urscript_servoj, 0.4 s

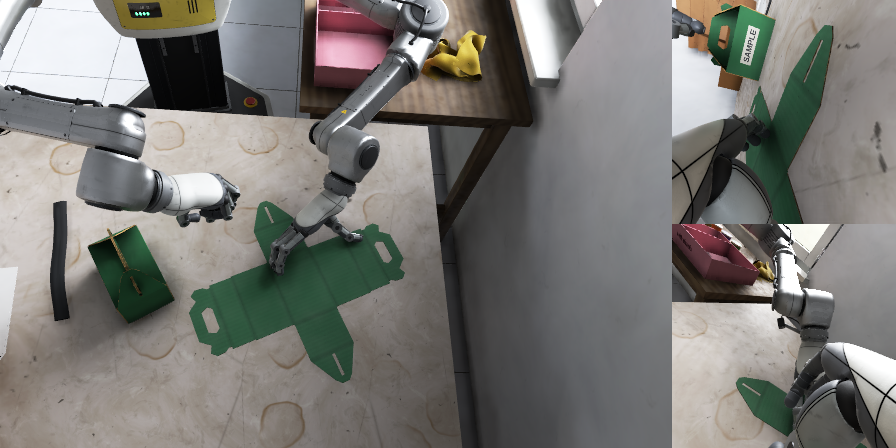R joints 88 36 -62 77 119 -69 -43, 677 37 122, -2 9 -100, -17 98 9, 22, tips 15 23 122, 17 77 123, 7 47 81, -11 43 72. L joints 62 65 -70 106 61 -31 -21, 742 231 -5, 57 11 -81, -24 97 -4, 104, tips 6 39 114, 24 -143 112, 7 -142 112, -11 -143 108. Torso joints 447. Base. Camera 1163 76 944, -45 19 -87, 23 97 9
servoj([1.5342, 0.6196, -1.0871, 1.3408, 2.0720, -1.2072, -0.7509]) # right
rq_move(200) # right
set_thumb([0.015, 0.023, 0.122]) # right
set_index([0.017, 0.077, 0.123]) # right
set_middle([0.007, 0.047, 0.081]) # right
set_ring([-0.011, 0.043, 0.072]) # right
servoj([1.0766, 1.1415, -1.2154, 1.8513, 1.0591, -0.5370, -0.3631]) # left
rq_move(0) # left
set_thumb([0.006, 0.039, 0.114]) # left
set_index([0.024, -0.143, 0.112]) # left
set_middle([0.007, -0.142, 0.112]) # left
set_ring([-0.011, -0.143, 0.108]) # left
set_torso([0.447])
set_base([0.000, 0.000, 0.0000])

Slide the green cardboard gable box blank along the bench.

servoj([1.5289, 0.6178, -1.0900, 1.3414, 2.0683, -1.2028, -0.7535]) # right
set_index([0.017, 0.076, 0.123]) # right
servoj([0.9602, 1.3388, -1.2053, 2.0627, 1.0027, -0.4654, -0.3352]) # left
set_thumb([0.006, 0.040, 0.114]) # left
set_index([0.027, -0.138, 0.115]) # left
set_middle([0.007, -0.143, 0.112]) # left
set_torso([0.451])
